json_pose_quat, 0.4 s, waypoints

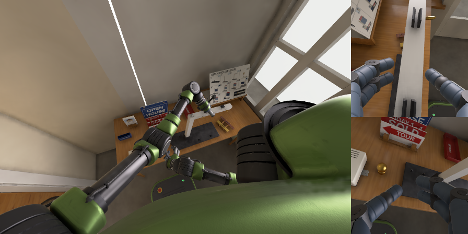R 318 -72 935, 73 -14 -67, 18 -90 39, 20, tips 0 -19 146, 12 17 147, -12 18 147. L 447 -402 1076, 2 -61 -79, -100 -2 -1, 44, tips 0 31 145, 12 -30 146, -12 -30 146. Base. Camera 97 -26 1723, 50 -18 -85, -34 -94 0
{"right": {"position": [0.318, -0.072, 0.935], "rotation": [0.147, 0.900, 0.162, 0.378], "gripper": 0.020, "thumb": [0.000, -0.019, 0.146], "index": [0.012, 0.017, 0.147], "middle": [-0.012, 0.018, 0.147]}, "left": {"position": [0.447, -0.402, 1.076], "rotation": [0.223, 0.674, -0.664, 0.234], "gripper": 0.044, "thumb": [0.000, 0.031, 0.145], "index": [0.012, -0.030, 0.146], "middle": [-0.012, -0.030, 0.146]}, "base": [0.000, 0.000, 0.000]}

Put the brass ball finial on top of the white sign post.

{"right": {"rotation": [0.146, 0.900, 0.161, 0.378], "index": [0.012, 0.018, 0.147]}, "left": {"position": [0.458, -0.391, 1.119], "rotation": [0.225, 0.706, -0.633, 0.226], "thumb": [0.000, 0.032, 0.145], "index": [0.012, -0.032, 0.146], "middle": [-0.012, -0.032, 0.146]}}
